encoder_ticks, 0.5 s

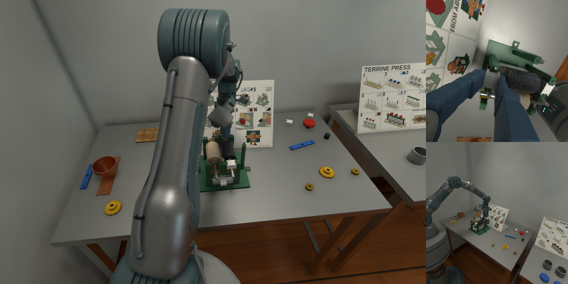R joints 18 39 87 -1 62 -108, 582 -189 150, -14 3 -99, -99 0 14, 24. Torso joints 192. Base. Camera -79 -86 713, 74 -6 -67, -10 -100 -2
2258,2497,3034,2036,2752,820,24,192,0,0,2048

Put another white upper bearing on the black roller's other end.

2258,2495,3039,2036,2748,820,0,192,0,0,2048
